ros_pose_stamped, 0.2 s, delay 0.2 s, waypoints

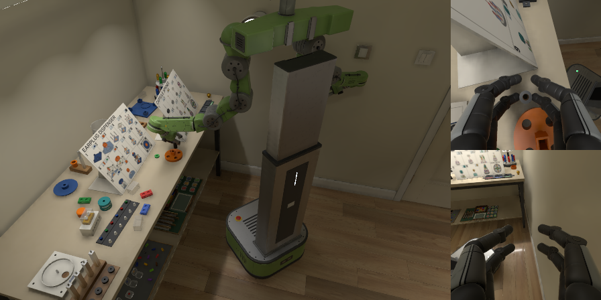R 264 -547 160, 67 51 -54, 60 -80 0, 40, tips 18 -28 147, 18 28 146, -18 28 146, -18 -28 147. L 422 392 52, 35 -47 -81, -80 -60 0, 14, tips 18 15 147, 18 -15 146, -18 -18 147, -18 18 147. Base. Camera -945 844 1150, 67 -38 -64, -51 -86 -1
right_pose: {position: {x: 0.2637, y: -0.5468, z: 0.1598}, orientation: {x: -0.831, y: -0.280, z: -0.456, w: 0.153}}
right_gripper: {position: 0.0402}
right_thumb: {thumb_x: 0.0184, thumb_y: -0.0281, thumb_z: 0.1466}
right_index: {index_x: 0.0184, index_y: 0.0281, index_z: 0.1465}
right_middle: {middle_x: -0.0184, middle_y: 0.0281, middle_z: 0.1462}
right_ring: {ring_x: -0.0184, ring_y: -0.0280, ring_z: 0.1466}
left_pose: {position: {x: 0.4222, y: 0.3919, z: 0.0516}, orientation: {x: 0.851, y: -0.426, z: 0.275, w: 0.138}}
left_gripper: {position: 0.0141}
left_thumb: {thumb_x: 0.0184, thumb_y: 0.0152, thumb_z: 0.1467}
left_index: {index_x: 0.0184, index_y: -0.0148, index_z: 0.1463}
left_middle: {middle_x: -0.0184, middle_y: -0.0177, middle_z: 0.1473}
left_ring: {ring_x: -0.0184, ring_y: 0.0178, ring_z: 0.1474}
base: {forward: 0.0000, left: 0.0000, turn_left: 0.000}

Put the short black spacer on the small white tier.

right_pose: {position: {x: 0.2635, y: -0.5464, z: 0.1601}, orientation: {x: -0.832, y: -0.280, z: -0.454, w: 0.151}}
right_gripper: {position: 0.0397}
right_thumb: {thumb_x: 0.0184, thumb_y: -0.0275, thumb_z: 0.1469}
right_index: {index_x: 0.0184, index_y: 0.0286, index_z: 0.1464}
right_middle: {middle_x: -0.0184, middle_y: 0.0284, middle_z: 0.1462}
right_ring: {ring_x: -0.0184, ring_y: -0.0275, ring_z: 0.1462}
left_pose: {position: {x: 0.4223, y: 0.3928, z: 0.0629}, orientation: {x: 0.854, y: -0.419, z: 0.275, w: 0.138}}
left_gripper: {position: 0.0153}
left_thumb: {thumb_x: 0.0184, thumb_y: 0.0148, thumb_z: 0.1461}
left_index: {index_x: 0.0184, index_y: -0.0163, index_z: 0.1456}
left_middle: {middle_x: -0.0184, middle_y: -0.0125, middle_z: 0.1463}
left_ring: {ring_x: -0.0184, ring_y: 0.0125, ring_z: 0.1463}
base: {forward: -0.0004, left: -0.0001, turn_left: 0.001}
